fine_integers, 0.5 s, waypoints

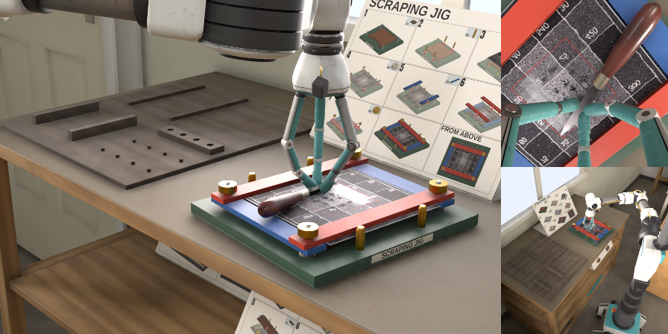R 478 -481 50, -3 0 -100, 7 100 0, 5, tips 0 -13 199, 2 4 198, -7 4 198. Base. Camera -529 -984 508, 79 49 -36, 52 -85 0
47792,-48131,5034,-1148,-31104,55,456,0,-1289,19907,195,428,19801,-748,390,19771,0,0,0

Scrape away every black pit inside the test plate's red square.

46259,-52205,4681,-6578,-30382,-149,0,0,-597,19756,-258,-142,19586,-218,172,19665,41,14,11
